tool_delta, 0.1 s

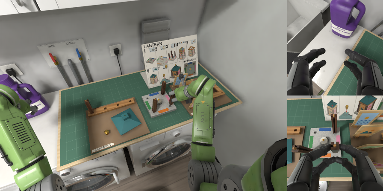R 175 578 504, -21 82 53, 93 0 36, 13, tips 18 -14 145, 18 15 146, -18 6 141, -18 -4 142. L -537 511 332, -46 82 33, 58 0 82, 50, tips 18 33 146, 18 -33 146, -18 -33 147, -18 33 146. Base. Camera 712, 0 75 66, 100 0 0

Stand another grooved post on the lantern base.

R499499500499500499487t500523488i500467482m500479488r500520488 L500500500500500500499t501500500i500500500m500500500r500500500 B500500500
